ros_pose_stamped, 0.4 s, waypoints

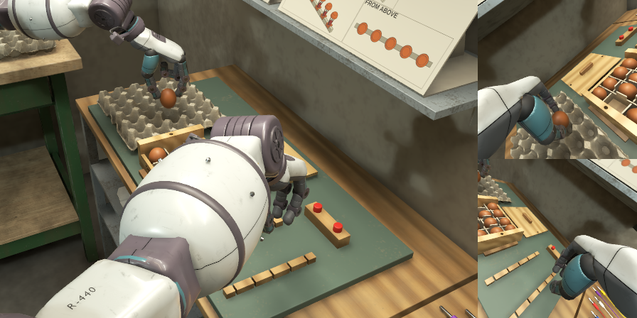R 718 -383 174, 0 0 -100, 96 29 0, 19, tips 21 38 153, 30 78 155, 6 77 155. L 800 171 145, 0 0 -100, -95 32 0, 19, tips 21 -31 153, 22 -85 155, 9 -55 79. Base. Camera 258 -919 801, 47 66 -58, 83 -56 2
right_pose: {position: {x: 0.7178, y: -0.3828, z: 0.1736}, orientation: {x: 0.594, y: 0.804, z: -0.001, w: 0.002}}
right_gripper: {position: 0.0191}
right_thumb: {thumb_x: 0.0213, thumb_y: 0.0382, thumb_z: 0.1534}
right_index: {index_x: 0.0298, index_y: 0.0780, index_z: 0.1550}
right_middle: {middle_x: 0.0059, middle_y: 0.0775, middle_z: 0.1546}
left_pose: {position: {x: 0.8004, y: 0.1709, z: 0.1455}, orientation: {x: 0.582, y: -0.813, z: 0.000, w: 0.000}}
left_gripper: {position: 0.0193}
left_thumb: {thumb_x: 0.0214, thumb_y: -0.0307, thumb_z: 0.1529}
left_index: {index_x: 0.0225, index_y: -0.0853, index_z: 0.1546}
left_middle: {middle_x: 0.0091, middle_y: -0.0553, middle_z: 0.0786}
base: {forward: 0.0000, left: 0.0000, turn_left: 0.000}

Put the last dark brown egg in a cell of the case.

right_pose: {position: {x: 0.7176, y: -0.3826, z: 0.1742}, orientation: {x: 0.594, y: 0.804, z: -0.001, w: 0.002}}
right_gripper: {position: 0.0195}
right_index: {index_x: 0.0298, index_y: 0.0779, index_z: 0.1550}
left_pose: {position: {x: 0.7516, y: 0.0446, z: 0.1409}, orientation: {x: 0.558, y: -0.830, z: 0.002, w: 0.003}}
left_gripper: {position: 0.0040}
left_thumb: {thumb_x: 0.0224, thumb_y: -0.0405, thumb_z: 0.1510}
left_index: {index_x: 0.0243, index_y: -0.0762, index_z: 0.1528}
left_middle: {middle_x: 0.0091, middle_y: -0.0553, middle_z: 0.0785}
base: {forward: 0.0001, left: -0.0001, turn_left: 0.000}
